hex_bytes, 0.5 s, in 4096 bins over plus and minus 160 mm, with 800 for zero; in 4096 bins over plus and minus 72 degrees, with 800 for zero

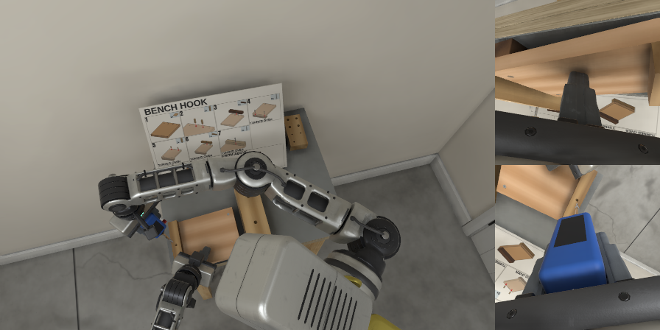R -247 991 331, 12 99 4, -58 10 -81, 42. L -125 1208 314, 25 69 68, -94 -1 35, 0. Base. Camera 1253, 0 90 44, 100 0 0

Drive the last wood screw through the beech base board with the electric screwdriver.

8097F7926800800800B69800800800800800800FF7800800800
